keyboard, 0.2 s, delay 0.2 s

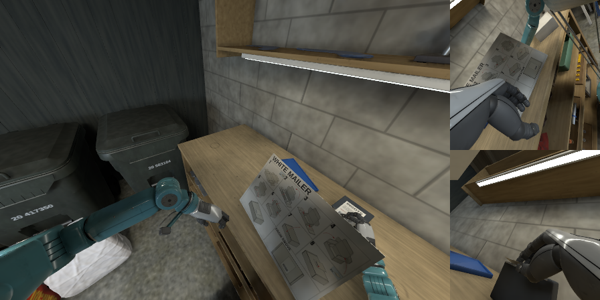R 488 593 321, 3 44 90, 33 -85 41, 0, tips 16 41 122, 22 52 125, 4 56 124. L -42 538 268, 6 99 15, -100 5 6, 37, tips 15 -21 125, 21 -73 125, 4 -73 126. Base. Head 11 37. Camera 674, 0 61 80, 100 0 0

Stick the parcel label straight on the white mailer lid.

R> r19 L> x1
